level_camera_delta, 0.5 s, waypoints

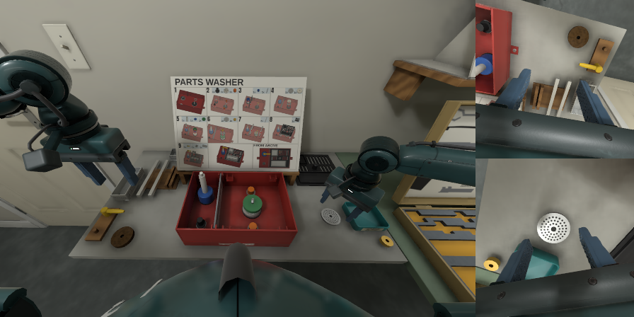R 291 423 252, 1 100 1, -63 0 77, 67. L -273 274 235, 0 100 0, -100 0 1, 67. Base. Head 0 42. Camera 478, 0 67 74, 100 0 0

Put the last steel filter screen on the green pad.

R501542499499500500500 L500500500 B500500500
